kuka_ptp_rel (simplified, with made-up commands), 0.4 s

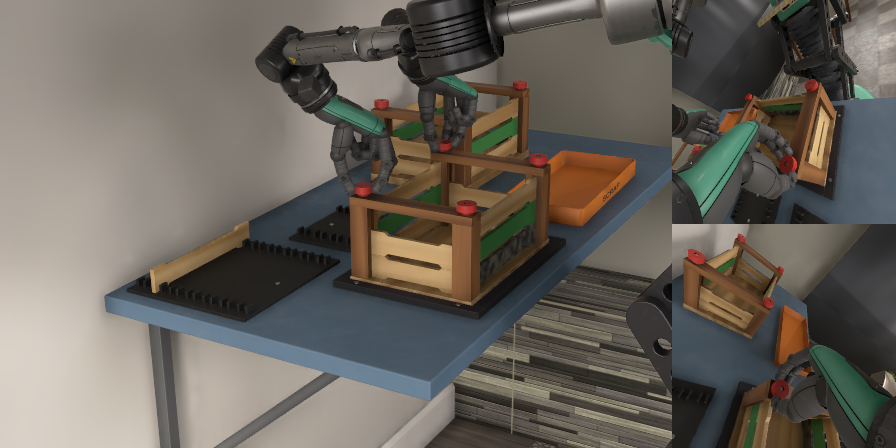R joints 73 11 -84 59 55 -115 150, 520 -128 156, -1 0 -100, -25 -97 0, 21, tips 15 27 125, 24 63 126, 6 64 126, -10 41 66, -21 39 60. L joints 77 17 -87 38 116 -94 -117, 520 122 157, 0 -1 -100, 73 69 -1, 21, tips 15 -28 125, 24 -64 125, 7 -65 125, -10 -41 66, -21 -39 60. Torso joints 353. Base. Camera -284 1435 667, 51 -79 -35, -84 -54 -3

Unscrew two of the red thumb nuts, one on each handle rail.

R: PTP_REL {A1 1.14, A2 7.60, A3 -4.90, A4 15.66, A5 -5.07, A6 6.47, A7 -13.64}
R: GRIP(4.1)
R: SET_thumb({thumb_x 2.3, thumb_y 20.2, thumb_z -8.2})
R: SET_index({index_x -1.8, index_y -10.1, index_z -4.1})
R: SET_middle({middle_x 0.0, middle_y -9.1, middle_z -3.9})
R: SET_ring({ring_x 0.1, ring_y 0.0, ring_z -4.7})
R: SET_little({little_x 1.1, little_y 1.4, little_z -3.7})
L: PTP_REL {A1 -2.07, A2 12.43, A3 1.46, A4 18.72, A5 1.81, A6 16.37, A7 23.80}
L: GRIP(4.1)
L: SET_thumb({thumb_x 2.4, thumb_y -20.4, thumb_z -7.7})
L: SET_index({index_x -2.1, index_y 9.6, index_z -3.0})
L: SET_middle({middle_x -0.9, middle_y 8.9, middle_z -3.9})
L: SET_ring({ring_x 0.0, ring_y 0.0, ring_z -4.7})
L: SET_little({little_x 0.8, little_y -0.8, little_z -3.9})
